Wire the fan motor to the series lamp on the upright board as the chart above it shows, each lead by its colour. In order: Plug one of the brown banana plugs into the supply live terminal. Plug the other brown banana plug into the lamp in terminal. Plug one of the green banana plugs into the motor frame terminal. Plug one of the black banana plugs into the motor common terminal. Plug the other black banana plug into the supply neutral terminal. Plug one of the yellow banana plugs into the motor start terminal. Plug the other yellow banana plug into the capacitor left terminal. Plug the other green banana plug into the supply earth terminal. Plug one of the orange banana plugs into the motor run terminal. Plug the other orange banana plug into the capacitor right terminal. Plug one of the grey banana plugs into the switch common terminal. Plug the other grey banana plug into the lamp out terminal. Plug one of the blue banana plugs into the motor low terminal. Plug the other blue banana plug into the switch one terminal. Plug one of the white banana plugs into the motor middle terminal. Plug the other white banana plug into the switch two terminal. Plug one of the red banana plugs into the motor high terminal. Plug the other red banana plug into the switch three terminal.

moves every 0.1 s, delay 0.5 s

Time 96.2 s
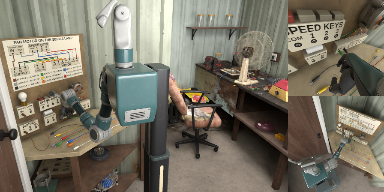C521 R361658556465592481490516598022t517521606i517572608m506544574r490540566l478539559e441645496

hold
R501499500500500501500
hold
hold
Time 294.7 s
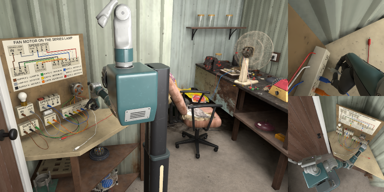C521 R391667616435574482549559564001t518534606i519556608m507545563r490543556l478542551e462631543

hold
hold
R499499500501496501500
R497498501501492502500
R496498502502491502500
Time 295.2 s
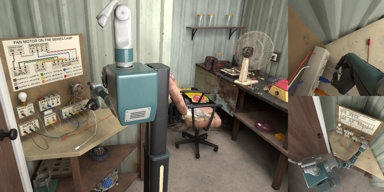C521 R391667616435574483550559564002t518534606i519557608m507545564r490543557l478542551e462631543

R496498503502491502500
R496499502
R496499502
R496499501
R497499501
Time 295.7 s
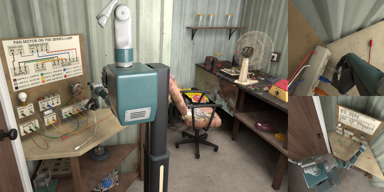C521 R390667616435573479545559567002t518534606i519557608m507545564r490543557l478542551e462631543

hold
hold
hold
R499499500t501505498i501493496m500500501l501499501
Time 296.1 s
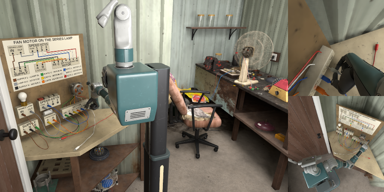C521 R389667618435572475538559571002t518534606i519557608m507545564r490543557l478542551e462629545

R497499501t501509496i502489494
R496499501t502512494i503487492m499500500
R495498502t503514493i504485490m500500499r500500499l500500499
R493497502t503517491i504483488l500501499
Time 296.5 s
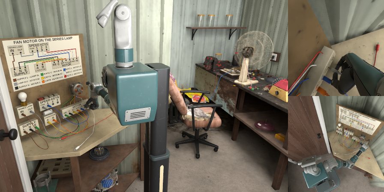C521 R388667618435572475538559571002t518534606i519557607m507545564r490543557l478542551e461629545

R492497501t503519490i504481486
R492496501t504521488i505479484
R491495502t505522486i506477481
R489495502t505522486
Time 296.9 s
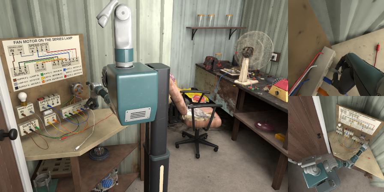C521 R387667619435572475539559571001t517535605i519556607m506545564r490543557l479541552e460628546

R488494503
R491494502501499501500
Rt504522485i506477482
hold
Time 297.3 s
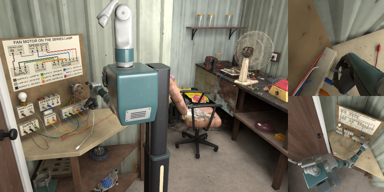C521 R386667620436573475539559571000t517536605i519557608m507545563r490543556l478542551e459628547

hold
R495495501t502512493i503486492
R499496499t500499500i500499500
Ri500501500
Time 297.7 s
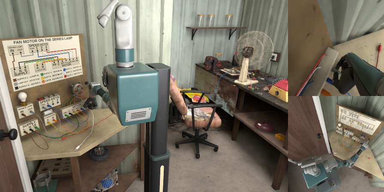C521 R385667620436573475539559571000t517536605i518557608m507545563r490543556l478542551e457627547

R498497499t500498500
Rt500498500i500501499
Rt500497500i500501499
Rt500495501i499505499m500499504r500499502l501498502
Ri500505499m500500506r500498506l500499503
R502497498t501498501i500505499m500500506l501498506
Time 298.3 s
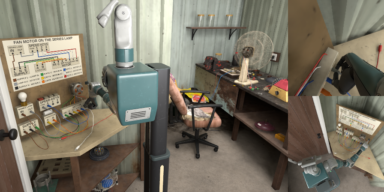C521 R385666620435572475538559571001t517535605i518559609m507545563r490543556l478542551e458627547

R511491497t501499501i500501500m500500506l500499504
R522484494m500499505r500500502e518501500
R529481479501497500500r500500502l500500502
R531482462503494501500i500499500r500500502
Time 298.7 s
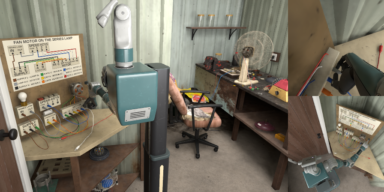C521 R384666620435572475538559572006t517532605i518562608m507544564r490542557l478541551e458627547

R521488448505489501500r500500502
R508494441507485501500r500500502l500500501
R499498438508482502500
R495499437508481502500l501500501e526510470
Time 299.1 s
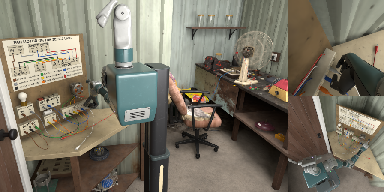C521 R389662619435572475538558572010t518529606i518566607m507544572r490541562l478540557e462628546

R494499437508481502500m500500501e525507473
R493500438508481502500e523505474
R493501438509480502500
R494501438510479502500
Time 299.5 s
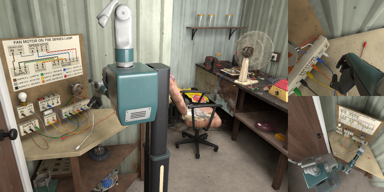C521 R398657599438574472526553581010t518529606i518565607m507543574r490541565l478540558e477636534

R497501439510478502500e532490489
R499502440511477502500e543476512
R504505445511476502500e546465527
R509506450511475502500e540461530
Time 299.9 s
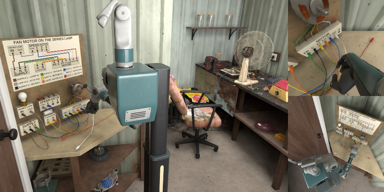C521 R396657572445576465501542591010t518529606i518565607m507543574r490541566l479539559e488639521

R516508459511475503500e536462522
R521510468511475503500
R523511476510477502500
R522512482509480501500
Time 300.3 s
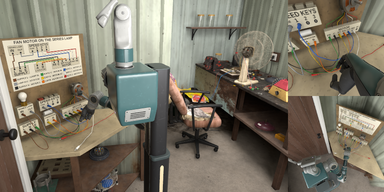C521 R395658546455581462470526592010t518529606i518565607m507543574r490541566l479539559e502635517

R517514487507485501500
R511514491505490501500
R505509495503494501500
hold
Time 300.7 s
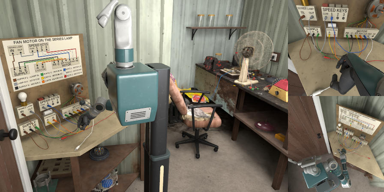C521 R402661528466586462437510577010t518529606i518565607m507543574r490541566l479539559e518620525

R500500499
hold
R499500498
R496502495500497500500
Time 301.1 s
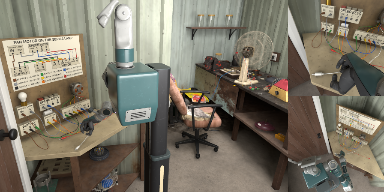C521 R410667522474590464421501561010t518529606i518565607m507543574r490541566l479539559e525611527

R492504490500492499500
R487506484500487499500
R484509479500484500500
R483511478500483500500
R484514479500484500500
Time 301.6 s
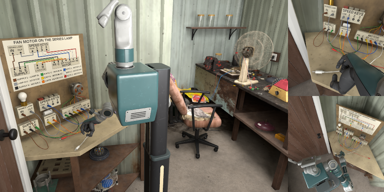C521 R411668521474590465420500559010t518529606i518565607m507543574r490541566l479539559e525610528

R489519485500488500500
R495523492500494500500
R498520496500498500500
R500513498
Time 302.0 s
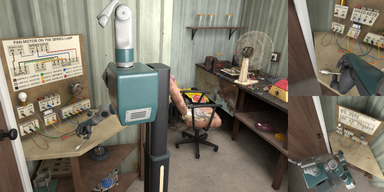C521 R406671515481590461410500545010t518529606i518565607m507543574r490541566l479539559e518611537

R500506499
R500502499
hold
Rt500503500i500498500
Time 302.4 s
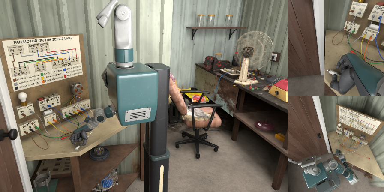C521 R402679509488590458404501528010t518529606i518565607m507543574r490541566l479539559e508612546

Rt500505500i501495500
hold
Ri500495500
Ri500496500
Rt499501500i500496500
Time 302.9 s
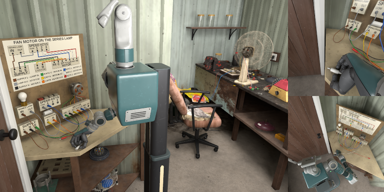C521 R402682509488590458404501528010t518529606i518565607m507543574r490541566l479539559e507614545

Rt499499500i500499500
Rt500502498i501497498m500500498r500500498l500500499
Rt500506496i501494496m500500497r500500497l500500497
Rm500500497
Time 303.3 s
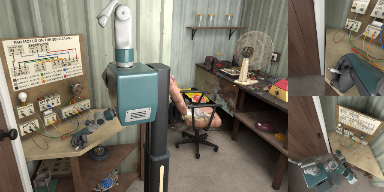C521 R402682509488590458404501528003t518534606i518559607m507543574r490541566l479539559e507614545

Rt500504499i500496499m500500497r500500497l501500497
Rt500502500i500497500m500500497r500500497
Rm500500497l501501498
Rm500500497r500500497l500500498
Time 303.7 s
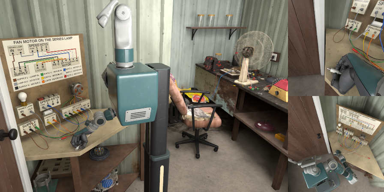C521 R402682509488590458404501528002t518534605i519558607m507543573r490541565l479539559e507614545

Rt501504498i501496498m500500497l500500498
R500498499t501505497i501495497m500500497r500501497l500500498
R500487499498503499500t501504498i501496498m500500497l500501498
R499474499496506498500t500503499i500497499m500501498
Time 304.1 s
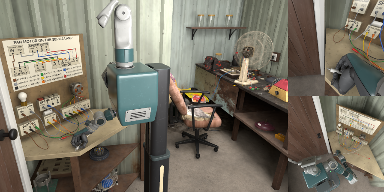C521 R402682509488590458404501528000t518535605i519557607m507543570r490540562l479540555e507614545

R500468499492513497500r500501499l500501499e510498493
R501470499488519495500m500501499
R501476499486522495500r499501499
R499482500486523495500t501504499i501495498
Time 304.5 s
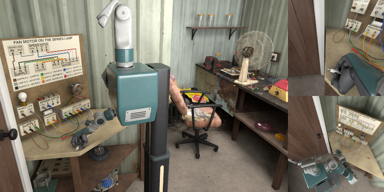C521 R402681509488590458404501528000t518535605i519557607m507543566r490541558l479540553e508613545

R498486502486523495500
R496486505486522495500
R493485510486522494500e494512489
R490485514486522494500e489507503
